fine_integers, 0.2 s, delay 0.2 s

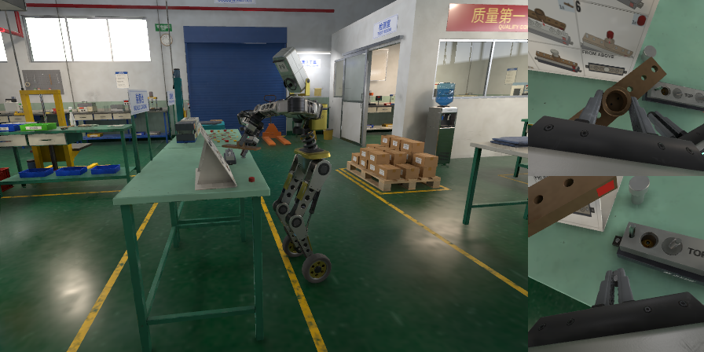R 426 22 55, 53 21 -82, 37 -93 0, 8. L 467 142 149, 54 -11 -83, -20 -98 0, 46. Base. Camera 883 1827 424, -30 -92 -26, -95 31 -2
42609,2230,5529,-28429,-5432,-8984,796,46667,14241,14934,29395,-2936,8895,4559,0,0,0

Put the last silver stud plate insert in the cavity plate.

47692,-826,11277,-28483,-5336,-9001,3,46552,14237,15362,29369,-2936,8981,3403,2,-4,0
